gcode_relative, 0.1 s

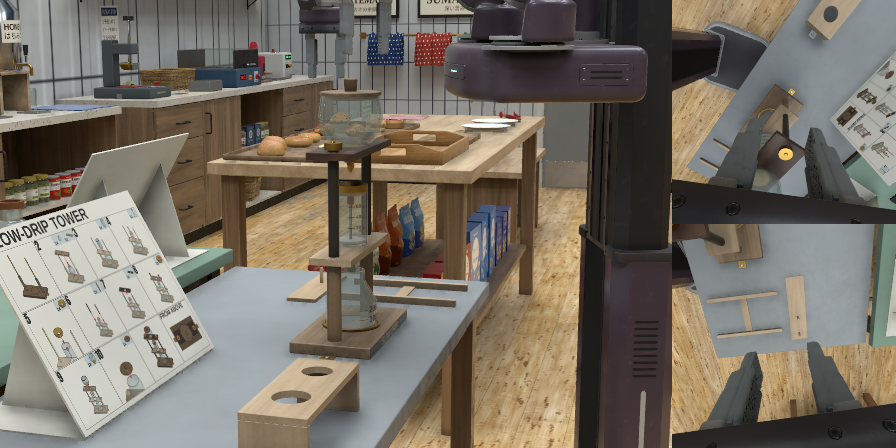R 347 -348 447, 0 0 -100, 97 -24 0, 44. L 291 144 504, 0 -2 -100, 99 16 0, 42. Base. Camera 354 1727 527, -1 -98 -18, -100 1 -1

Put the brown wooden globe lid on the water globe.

T2 G91 G1 X-1.8 Y17.0 Z-1.2 A0.1 B-0.3 C2.7 S42.2
